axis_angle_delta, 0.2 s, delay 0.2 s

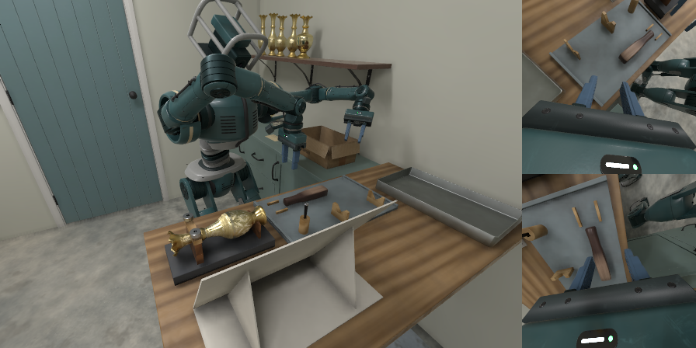R 325 67 996, -1 0 -100, -97 24 1, 54. L 402 367 1042, 23 -60 -77, -93 -37 1, 42. Base. Camera 861 -568 1379, -65 60 -46, 67 74 2

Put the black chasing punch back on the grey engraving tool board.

done
